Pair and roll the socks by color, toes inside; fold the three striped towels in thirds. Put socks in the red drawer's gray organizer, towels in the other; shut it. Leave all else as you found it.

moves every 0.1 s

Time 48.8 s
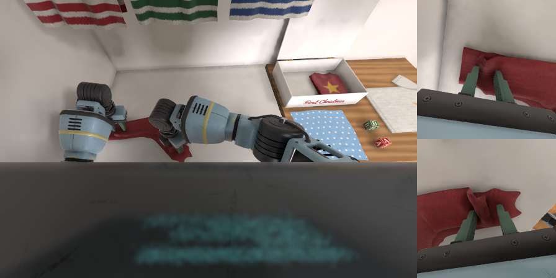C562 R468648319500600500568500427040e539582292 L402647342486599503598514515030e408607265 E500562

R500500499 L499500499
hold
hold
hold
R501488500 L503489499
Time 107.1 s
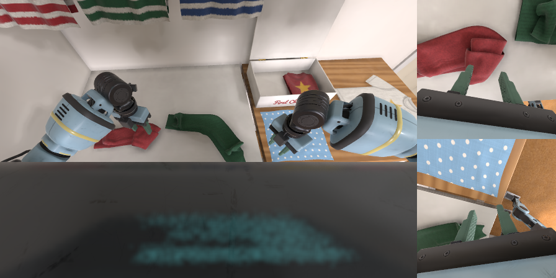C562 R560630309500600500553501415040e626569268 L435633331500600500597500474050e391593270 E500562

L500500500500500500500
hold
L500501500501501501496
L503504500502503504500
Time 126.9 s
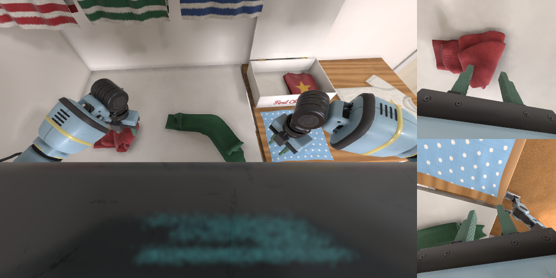C562 R560630309500600500553501415040e626569268 L418638331476597502597524491050e387591268 E500562

L504509500501500511500
L500511500
L497514501500500502500
L495516500
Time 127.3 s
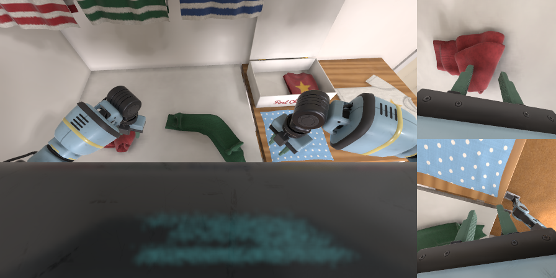C562 R560630309500600500553501415040e626569268 L419643332466594503594534492050e390593269 E500562

L496514500
L497508500
L499503500
hold
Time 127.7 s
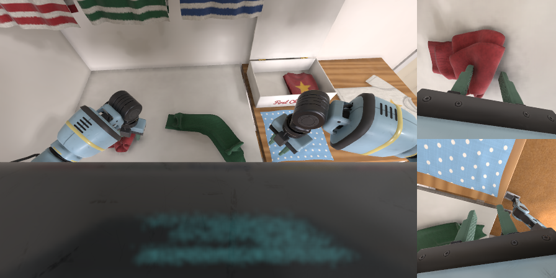C562 R560630309500600501553501415040e626569268 L417647332466594503594534491050e390594268 E500562

hold
L499500500500500500495
L499501500
L499501500500500500495
L498502500500500500495
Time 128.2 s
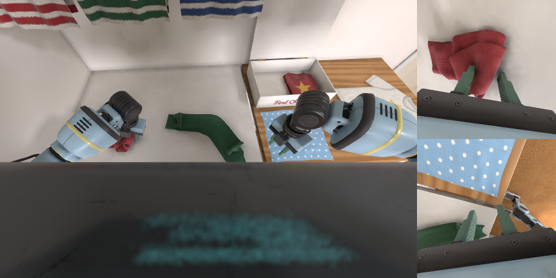C562 R560630309500600500553501415040e626569268 L417647332466594503594534491044e390594268 E500562

hold
L499501500500500500495
hold
L499501500500500500495
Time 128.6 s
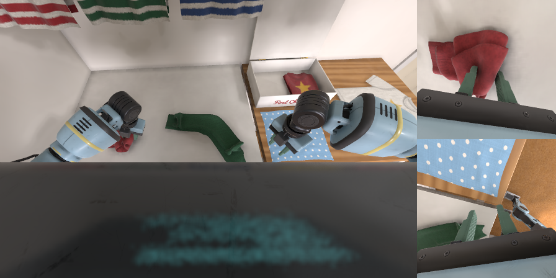C562 R560630309500600500553501415040e626569268 L417647332466594503593535492035e390594268 E500562

hold
L500501500500500500495
hold
L501501500500500499495
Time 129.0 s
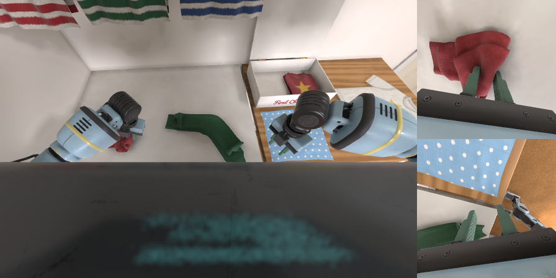C562 R560630309500600500553501415040e626569268 L416647332465594503593535492027e390594268 E500562

hold
L501501500500500500495
hold
L501502500500500499495
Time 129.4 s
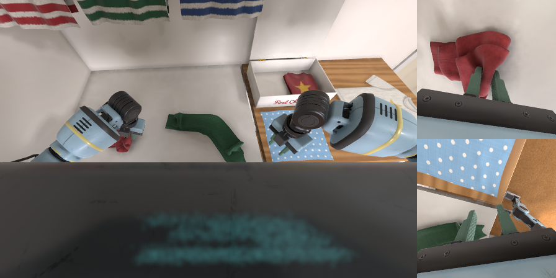C562 R560630309500600500553501415040e626569268 L416647332465594503593535492020e390594268 E500562

hold
L500502500500500500495
hold
hold
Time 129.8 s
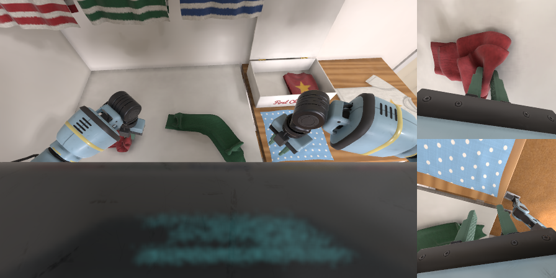C562 R560630309500600500553501415040e626569268 L416647332465594503593535492016e390594268 E500562

hold
L501502499499500499495
hold
L502500500500500497505
L504494499500499492500
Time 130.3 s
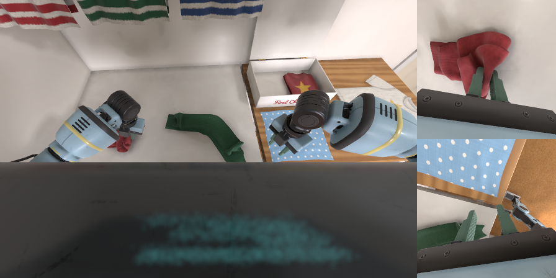C562 R560630309500600500553501415040e626569268 L417646332468595503594532492014e390594268 E500562

L506490499499498487505e491495496
L507487499499498485505e490494496
L506486500499498485505
L504489499499498485500
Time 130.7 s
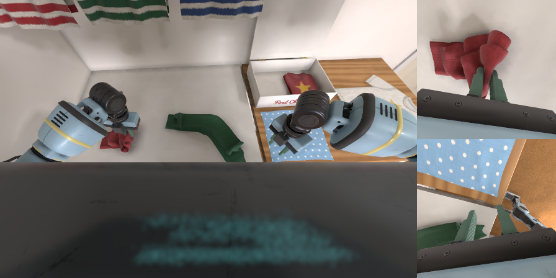C562 R560630309500600501553501415040e626569268 L419641331489599501599511494013e386592266 E500562

L502492500500498485505
L502493499500498485500
L502492499500499485500
L501491500500499485500
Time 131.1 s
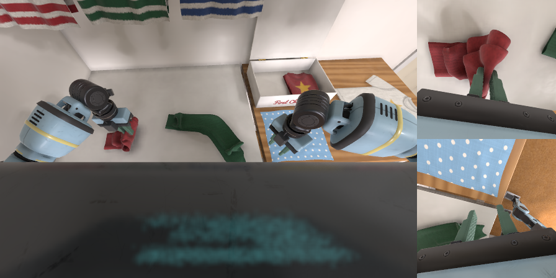C562 R560630309500600501553501415040e626569268 L420637331511599500599489496013e382591262 E500562

L501492500499499485500
L502492500499499484500
L501493499500498485500
L500496499500498485500
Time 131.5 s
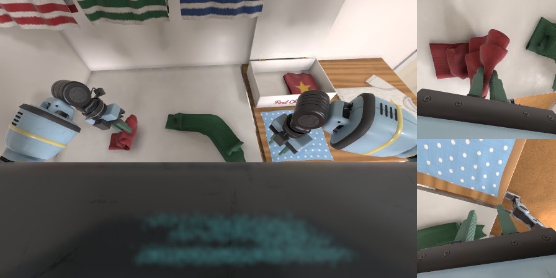C562 R560630309500600501553501415040e626569268 L421634331533595500595467499013e380591258 E500562

L499499499500498486500
L498499500500498486500
L498499499500498486500
L498498499501498486500
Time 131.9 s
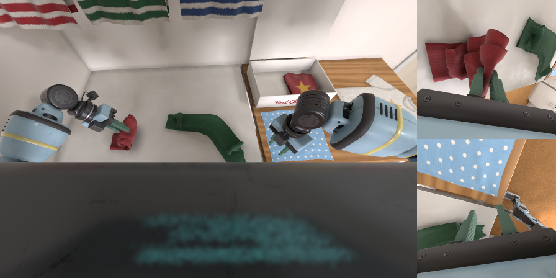C562 R560630309500600500553501415040e626569268 L420633330552586501586448501013e379592255 E500562

L498499499501498486505
L498498500500498486500
L499498500500499488500
L499499500500499493500
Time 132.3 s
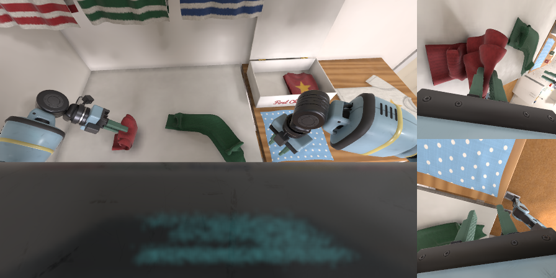C562 R560630309500600500553501415040e626569268 L419632330566576502575434502012e379594252 E500562

hold
L501500500500500500500
hold
L500500500
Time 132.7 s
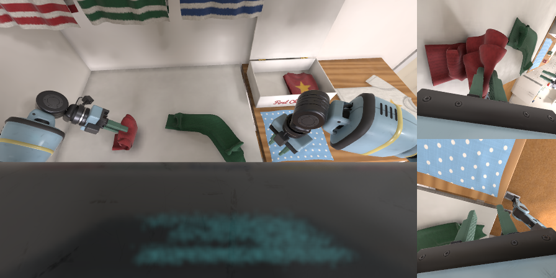C562 R560630309500600500553501415040e626569268 L419632330567574503574433503012e380594252 E500562

hold
hold
L496502499500500499500
L491504498
L489505498500499498500
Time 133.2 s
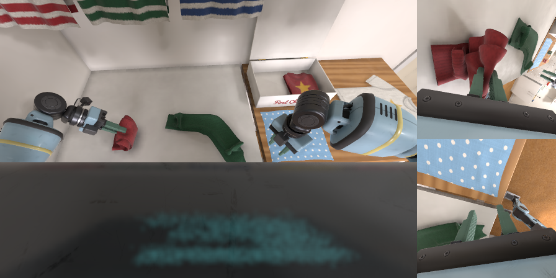C562 R560630309500600500553501415040e626569268 L417633330567574502574433503012e379594252 E500562

L489505499
L489505499500499498500
L489504499
L489506499500499500500
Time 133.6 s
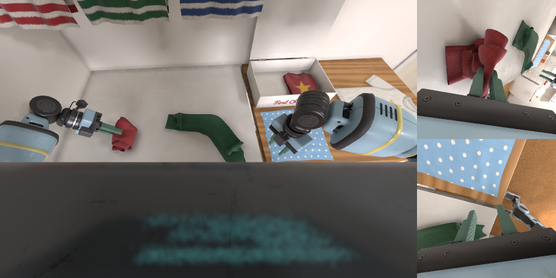C562 R560630309500600500553501415040e626569268 L412636330569572504572431504012e379594251 E500562

L489507499500499501500
L488508499500499501500
L488508499500499502500
L488508499
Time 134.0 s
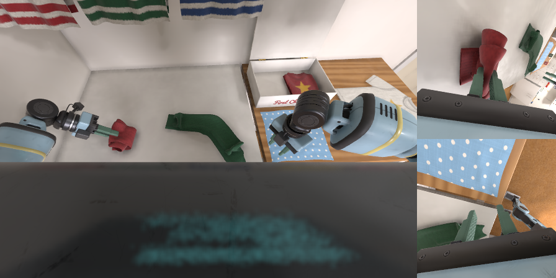C562 R560630309500600500553501415040e626569268 L407639329567574505574432505012e378593250 E500562

L490508499499499501500
L494505500
L498502500500500501500
hold
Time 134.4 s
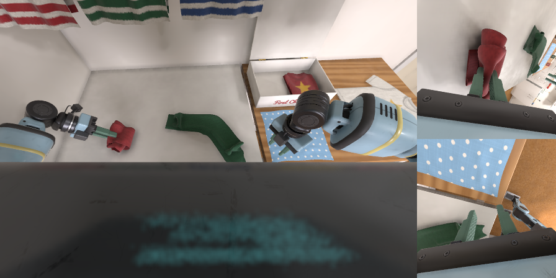C562 R560630309500600500553501415040e626569268 L405641329567574505574433505012e378593251 E500562

hold
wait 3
L500500500500500506500
L499501500499500512500
L499502500499500515500
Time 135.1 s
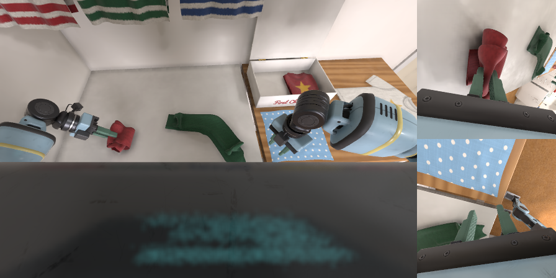C562 R560630309500600500553501415040e626569268 L405641329560580504580440505012e377592250 E500562

L499502501499500516500
L499502501498500516500
L499501500498500515500
L499500500499500509500
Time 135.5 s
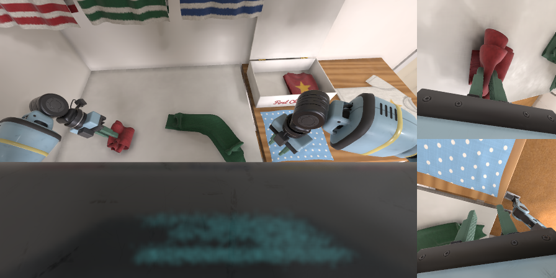C562 R560630309500600500553501415040e626569268 L404642329540592503591460507012e375590251 E500562

L499500500500500503500
hold
hold
L497501500500500500540
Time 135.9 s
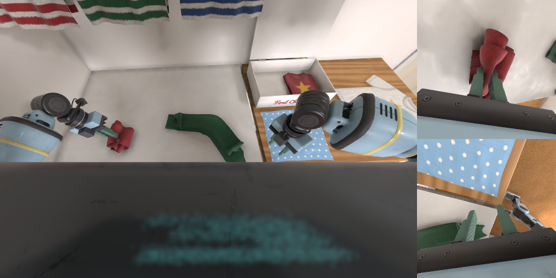C562 R560630309500600500553501415040e626569268 L404642329537593503592462506012e375590251 E500562

L493502499500500500540
L491502499500500500540
L491502499500500500533
L491502499
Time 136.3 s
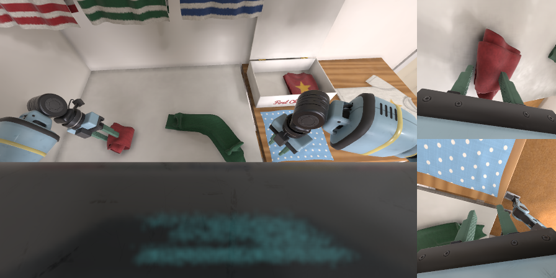C562 R560630309500600500553501415040e626569268 L401642329538593503592462506057e375589251 E500562

L492501499
L495501500
L498500500
L500500500
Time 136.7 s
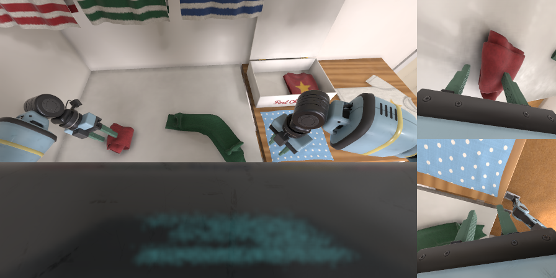C562 R560630309500600500553501415040e626569268 L399643329538593503592462506062e374589251 E500562

hold
L500500500
L499495500500501503500
L498488500500502507500
L498484501499502509500
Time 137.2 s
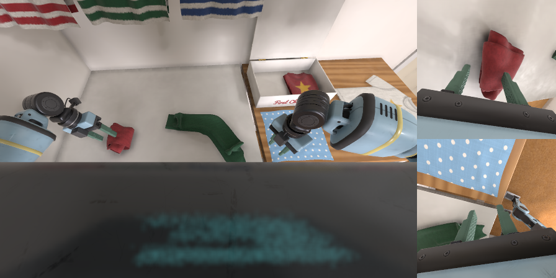C562 R560630309500600500553501415040e626569268 L398640329533594502594467505062e373588251 E500562

L499484500499502509500
L504486501500503509500
L511489501500504509500
L517491501500505508500
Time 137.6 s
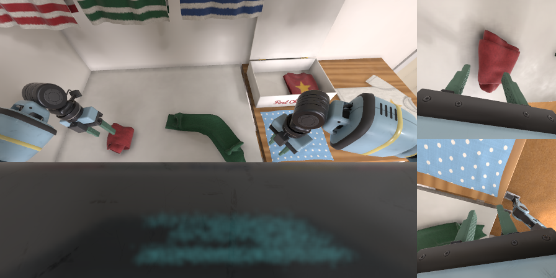C562 R560630309500600500553501415040e626569268 L400634329520598501598480501062e373585254 E500562

L519492501500505508500
L518491501500504508500
L518491502500504508500
L518491502500505508500
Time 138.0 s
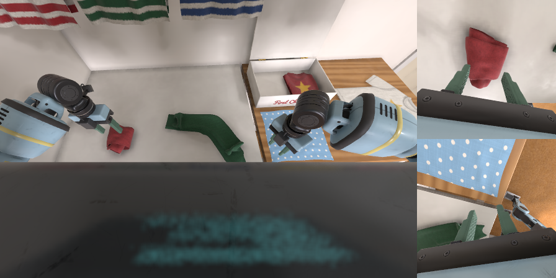C562 R560630309500600500553501415040e626569268 L408631329508600500600492495062e376586258 E500562

L518491501500505508500
L513494501500504505500
L505498500
L500500500500500500500
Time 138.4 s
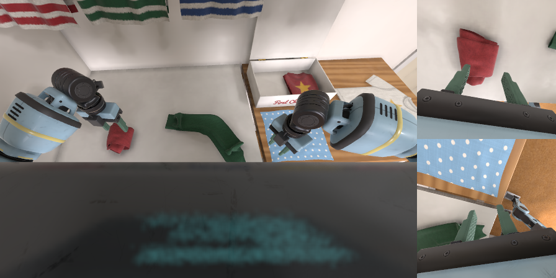C562 R560630309500600500553501415040e626569268 L413628330500600500599500489062e378587262 E500562

hold
L501500500500500500520
R506498498501499499500 L513499498500504500500
R514495494502497498500 L529498495500508500500
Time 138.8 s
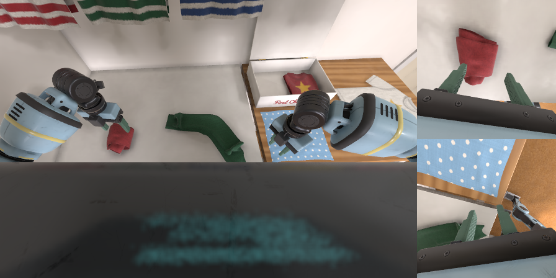C562 R561630309500600501553501415040e627568268 L415628329500600500599500487081e379587263 E500562

R520493492502495497500 L539498493500511500500e509501512
R521492492502495497500 L541498493500512500500e509497515
R520492493502495497500 L541498494500512500500e512499516
R519492492502495497500 L541498494500511500500e512498517
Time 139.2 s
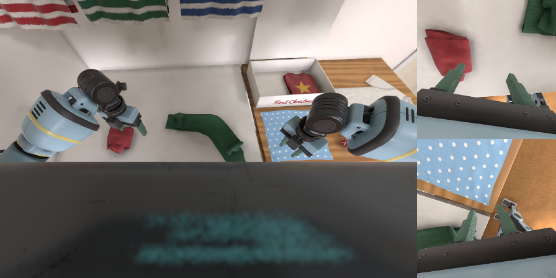C562 R569627306504600504559501420040e632564262 L432628326500600500596500471082e383587268 E500562

R519493492502496497500 L541498493500511500500e513498518
R520492492503496497500 L540497493500512500500e513495520
R520493492503495496500 L541498492499512499500e517497520
R520492492502495496500 L541498493499511499500e520498519
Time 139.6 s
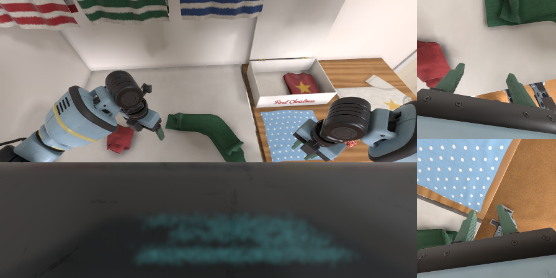C562 R578623302509599509565501424040e637558254 L449627323500600500589500455082e390586277 E500562

R519492493502495497500 L541498493500511500500e520496520
R519493493502496497500 L540498493500512500500e523497520
R517494493503496497500 L542501493500511500500e528503517
R515494494504496496500 L545505494501510501500e530499519
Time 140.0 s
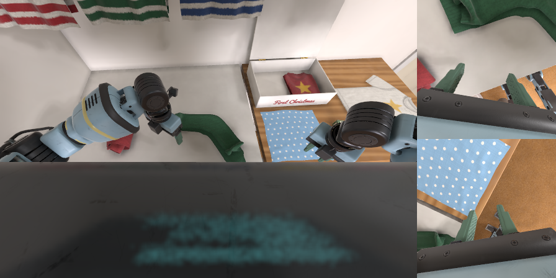C562 R586620299513598513570501428040e641553247 L467626320500600500580500440082e400586285 E500562

R513494495504496496500 L546507494502509501500e532497520
R513494496504496496500 L546508494502509501500e535500516
R512494496504496496500 L546509493501509501500
R512493495505496496500 L546508494501509501500
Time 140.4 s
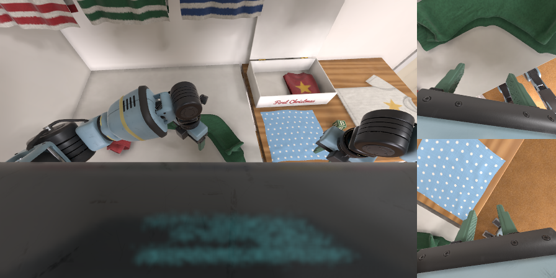C562 R591617297518596520574500433040e643549241 L487630317498600502571503430082e416585292 E500562

R512494495505497497500 L546508494502509501500
R512494496504497497500 L546507494502509501500
R511495496503497497500 L546508493502508501500
R509496497503497497500 L546508494502508501500
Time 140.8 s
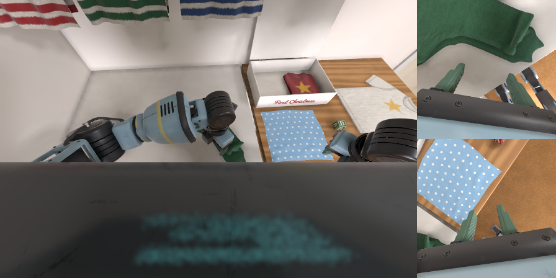C562 R596615295521594526577501436040e644544234 L504633314496600504563506422082e434586294 E500562

R506497499502498498500 L533505495501506501500
L513502498
L501501500
L499500500500500499500
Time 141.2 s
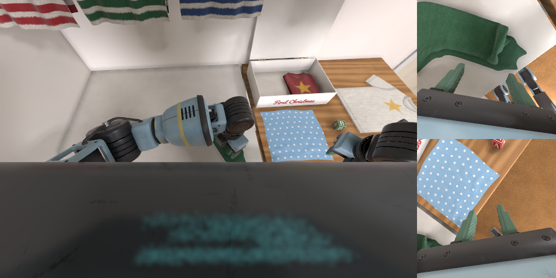C562 R598614294522593529579500438040e645543232 L515635313495600506557508418082e443586294 E500562

L500500500
L507502499500502500500
L516506498501503500500
L522507497501504500500
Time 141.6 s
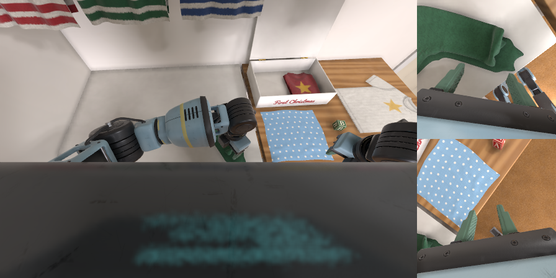C562 R598614294522593529578500438040e645543232 L518636312496600507555508417082e446586293 E500562

L522508497501505500500
L516505498
hold
L501500500500501500500
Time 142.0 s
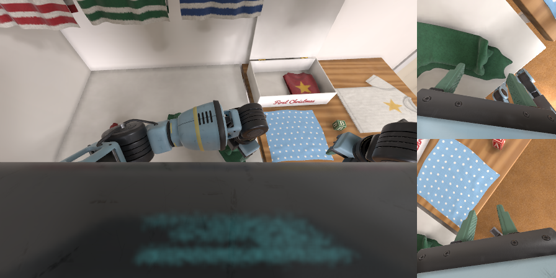C562 R598614294522593529578501438040e645543232 L525638311496600508552508415082e452586292 E500562

hold
L500500500500500500500
hold
L500504499
L500509499
